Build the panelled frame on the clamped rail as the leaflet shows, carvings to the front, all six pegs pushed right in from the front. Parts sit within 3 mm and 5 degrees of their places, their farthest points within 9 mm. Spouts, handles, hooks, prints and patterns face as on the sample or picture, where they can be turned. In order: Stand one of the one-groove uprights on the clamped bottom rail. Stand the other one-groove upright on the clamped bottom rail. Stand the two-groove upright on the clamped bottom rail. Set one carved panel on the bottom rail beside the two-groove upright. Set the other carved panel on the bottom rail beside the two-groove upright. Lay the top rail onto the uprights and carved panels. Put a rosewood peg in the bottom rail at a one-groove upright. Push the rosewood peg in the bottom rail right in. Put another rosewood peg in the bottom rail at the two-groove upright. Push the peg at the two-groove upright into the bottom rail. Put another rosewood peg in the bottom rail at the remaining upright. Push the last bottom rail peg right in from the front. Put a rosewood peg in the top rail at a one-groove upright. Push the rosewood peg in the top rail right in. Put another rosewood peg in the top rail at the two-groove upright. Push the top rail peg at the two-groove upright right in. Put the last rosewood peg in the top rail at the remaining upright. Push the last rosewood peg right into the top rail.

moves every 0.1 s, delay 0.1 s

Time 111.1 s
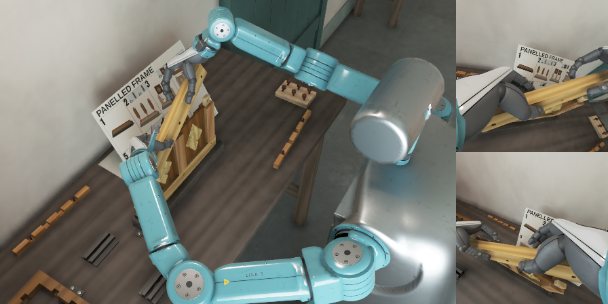C548 R468729501492583445415523547044t515517625i521576626m505577625e558716512 L458743476557548566582470451024t515475624i521436625m504436625e482732368

R504510503499500498500t500508500i500494500m500495500
R503508502500501498500
R502505501t500506499i500494499m500495500
Rt500505500i500494500m500495500
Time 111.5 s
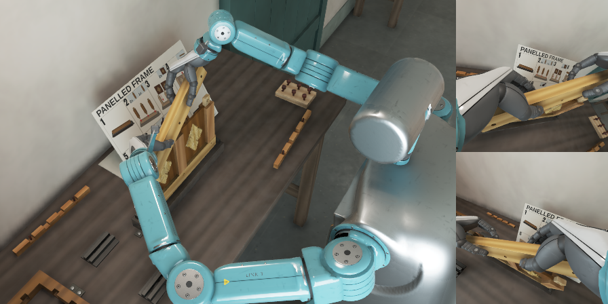C548 R470733502494583444416526547033t515524625i521571626m505573625e559718513 L458743476557548566582470451024t515475624i521436625m504436625e482732368

Rt500505500i500495500m500495500
Rt499499500i500501500m500495500
Rm499495500
Rt500505499i500497500m499500500
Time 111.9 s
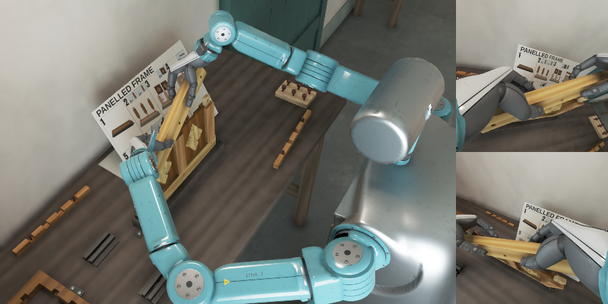C548 R470733502494583444416526547027t515526625i521567626m505567625e559718514 L458743476557548566582470451024t515475624i521436625m504436625e482732368

Rt501512498i500493499m500500499
Rt501516496i500490498m500498499
Rt501515496i499490497m500496498
hold
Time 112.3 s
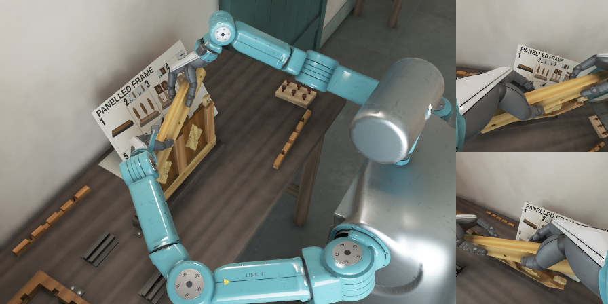C548 R470733502494583444416526547025t515527625i521567626m504567625e559718514 L458743476557548566582470451024t515475624i521436625m504436625e482732368

hold
R502497499499500501500 L501496499499500502500
R504494498498500503500 L502492497498500503500
R505495499497500506500 L501489497497500505500
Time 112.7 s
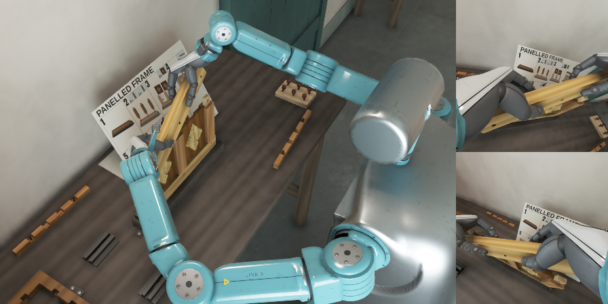C548 R470733502494582444416526547024t515528624i521566625m504567625e559719514 L458743475557550566582471451024t515475624i521436625m504436625e482731368

R504499500496501508500 L500491498496501507500
R502502501495501508500e512517514 L499492499495501509500t499487497i499507498
R502502501494501508500 L499492499495501508500
R502502500494500508500 L499491499495501508500
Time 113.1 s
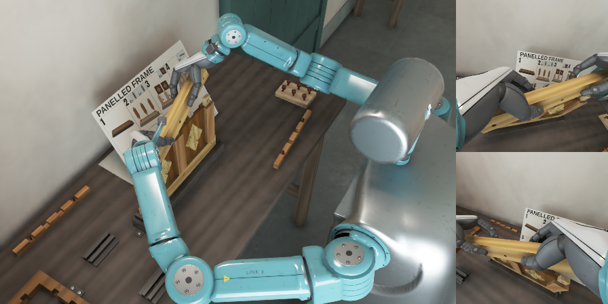C548 R471732501484578439414519547024t515528624i521566625m504567625e563725519 L458739475551559562585477452024t515475624i521436625m504436625e481728368

R502502500495500508500 L499492499495501508500
R502502501496501508500 L499493500496501508500
R502503501496502508500 L498494501496502508500
R502503501497503508500 L497496502498503508500
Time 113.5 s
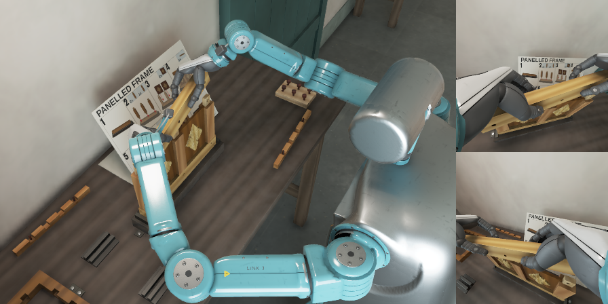C548 R471733501474571434412512547024t515528624i521566625m504567625e568733523 L457737474545569557586483452024t515475624i521436625m504436625e481724369

R502503500499504507500 L496498502499504508500
R501504500501505506500 L496500502501505507500
R501504500501505506500 L495500502501505506500
R501503500501505506500 L495501503501505505500
